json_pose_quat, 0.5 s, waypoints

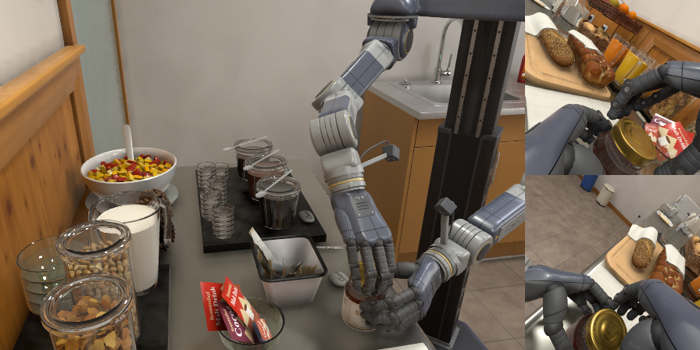R 687 9 100, 0 0 -100, 57 82 0, 69, tips 15 5 124, 21 89 125, 4 89 125, -12 89 122, -27 87 110. L 687 11 56, 51 -82 -26, -85 -53 0, 61, tips 16 -7 124, 21 -83 125, 4 -84 125, -13 -84 121, -28 -80 109. Camera 1286 214 546, -75 -52 -41, -57 82 0
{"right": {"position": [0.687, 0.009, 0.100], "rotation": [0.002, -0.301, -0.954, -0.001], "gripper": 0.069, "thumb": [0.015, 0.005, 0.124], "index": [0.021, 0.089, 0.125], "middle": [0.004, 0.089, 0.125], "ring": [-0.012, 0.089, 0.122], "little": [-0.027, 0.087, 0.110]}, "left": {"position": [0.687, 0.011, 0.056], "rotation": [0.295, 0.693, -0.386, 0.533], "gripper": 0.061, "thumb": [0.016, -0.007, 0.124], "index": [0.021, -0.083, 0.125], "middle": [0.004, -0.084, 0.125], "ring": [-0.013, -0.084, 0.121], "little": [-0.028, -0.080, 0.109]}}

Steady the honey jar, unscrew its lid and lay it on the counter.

{"right": {"position": [0.686, 0.009, 0.100], "rotation": [0.004, -0.639, -0.770, 0.001], "thumb": [0.015, 0.004, 0.124], "middle": [0.004, 0.089, 0.126], "little": [-0.028, 0.090, 0.108]}, "left": {"rotation": [0.296, 0.693, -0.385, 0.533], "gripper": 0.046, "thumb": [0.017, -0.049, 0.115], "index": [0.021, -0.061, 0.121], "middle": [0.005, -0.069, 0.123], "ring": [-0.012, -0.077, 0.121], "little": [-0.027, -0.078, 0.109]}}
